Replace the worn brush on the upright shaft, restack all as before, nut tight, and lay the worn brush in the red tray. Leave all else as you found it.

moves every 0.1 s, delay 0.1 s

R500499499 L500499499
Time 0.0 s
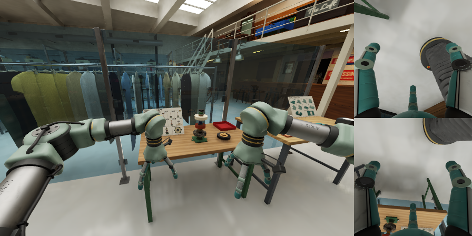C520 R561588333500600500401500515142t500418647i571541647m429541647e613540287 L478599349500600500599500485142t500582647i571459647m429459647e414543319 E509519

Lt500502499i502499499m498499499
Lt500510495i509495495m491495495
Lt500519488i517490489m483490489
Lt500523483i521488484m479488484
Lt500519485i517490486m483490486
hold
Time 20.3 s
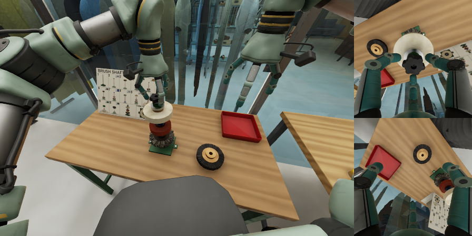C544 R553547331500600500400500502135t500424647i565538647m435538647e609513298 L481561342500600500401500517060t500538646i533481647m467481647e423523307 E493543

L499498499500569500500e501492497
L499499499500569500500
L499499499500569500500
L499499498500569500500
L499499498500570499500
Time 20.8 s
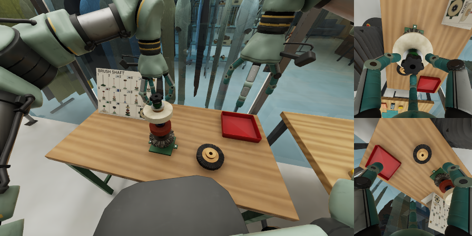C544 R553547331500600500400500502135t500424647i565538647m435538647e609513298 L481561342500600500464500593060t500538646i533481647m467481647e423518306 E493543

L499498498500570499500
L499499499500570499500
L499498499500569500500
L499499499500569500500
L499499499501569500500e502497499
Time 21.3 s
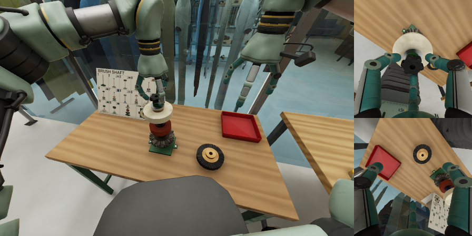C544 R553547331500600500400500502135t500424647i565538647m435538647e609513298 L481561342500600499562500578060t500538646i533481647m467481647e423514304 E493543

L499499498501570499500
L499499498500570499500
L499498498500570500500
L499498499500569500500
L499498499501569500500
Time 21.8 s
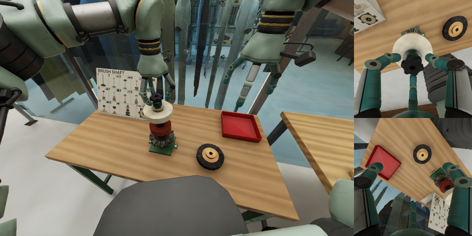C544 R553547331500600500400500502135t500424647i565538647m435538647e609513298 L481561342500600500599500486060t500538646i533481647m467481647e423511302 E493543

L499499499500569500500
L499499498500570500500
L499499498500566500500t500496500i496502500m504502500
L499499499500548500500t500488500i489506500m511506500
L499499499500528500500m511506500
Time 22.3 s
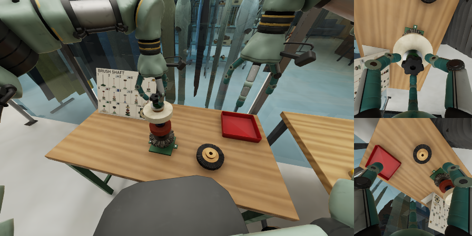C544 R553547331500600500400500502135t500424647i565538647m435538647e609513298 L481561342500600500541500409056t500536646i531482647m468482647e423509301 E493543

Lt500488500i489506500m511506500
Lt500497499i496502498m505502498
Lt500488495i485509492m517509491
Lt500481490i476514485m526515484
Lt500480490i476514485m527515484
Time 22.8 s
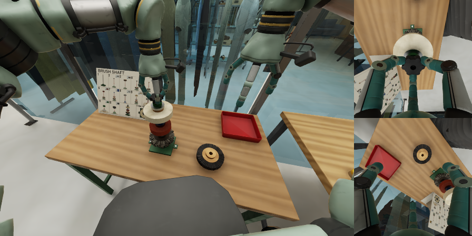C544 R553547331500600500400500502135t500424647i565538647m435538647e609513298 L480561342500600500526500403034t500525646i521488645m478487646e424508301 E493543

L500498498500496499500t500478489i474515484m529516482
L500497498500478499500t500482491i477513487m525515485
L500497498500456500500t500479490i474515484m528517482e500507504
L500497498500439500500t500477488i471517481m531519479
L500497498500434500500t500474486i468519478m534520476
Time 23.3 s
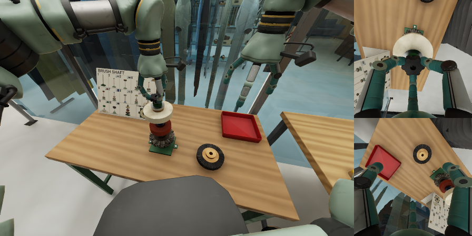C544 R553547331500600500400500502135t500424647i565538647m435538647e610513298 L480561342500600499562500421032t500524645i520488645m478487646e423510302 E493543

L500497498501433500500t500477488i472517481m531519479
L500497498500433500500t500474486i469519478m534520476
L500497498500432500500
L500497498500432500500m534521476
L500497498500432500500m533521476
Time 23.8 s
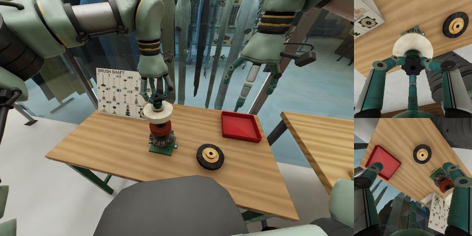C544 R553547331500600500400500502135t500424647i565538647m435538647e610513298 L480561342500600499600500500032t500523645i520488645m479487646e423511302 E493543

L500497498501432500500
L500497498500432500500
L501497499500432500500e502510505
L501497499500433500500
L500497499500433500500
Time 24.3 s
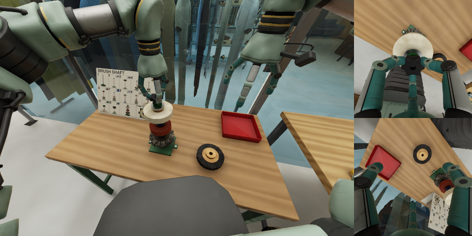C544 R553547331500600500400500502135t500424647i565538647m435538647e610513298 L480561342500600500553500585032t500523645i521489645m479487645e423513303 E493543

L500497499500433500500i467518478
L500497499500432500500
L500497499500432500500
L500497499500432500500e503511506
L500497499500432500500
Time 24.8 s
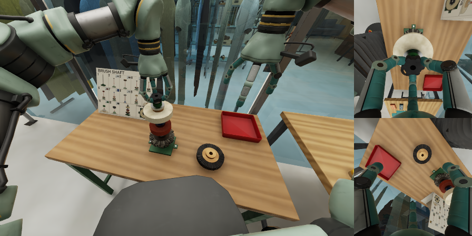C544 R553547331500600500400500502135t500424647i565538647m435538647e610513298 L480561342500600500457501590032t500524645i521489645m479487645e422517305 E493543

L500497499500432500500
L500497499500432500500i467517478m532522476
L500497499500433500500
L500497499500433500500
L500497499500433500500
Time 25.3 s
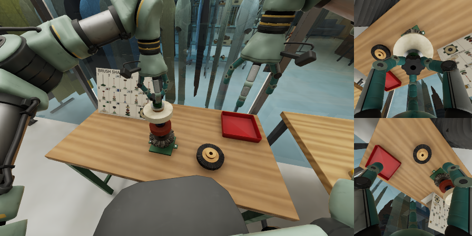C544 R553547331500600500400500502135t500424647i565538647m435538647e610513298 L480561342500600500400500502031t500524645i520488645m479488645e423522307 E493543

L500497499500432501500e506513506
L500497499500435500500t500480490i474513485m526517484
L500497499500453500500t500493497i491505496m510506496
L500497499500474500500t500501500i501500500m500499500
Lt500502500i502499500m499499500
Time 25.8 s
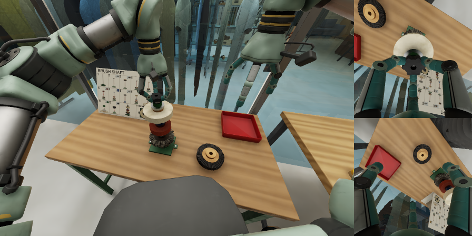C544 R553547331500600500400500502135t500424647i565538647m435538647e609513298 L481561342500600500428500431033t500525645i520489645m478488646e424527309 E493543

L499498498500501500500t500502500i502498500m498498500
L499498498500514500500t500503500i503497500m497498500
L499499498500529500500t500510500i510493500m491494500
L499499499501546500500t500511501i510494501m489493500
L499499498500558500500t500508501
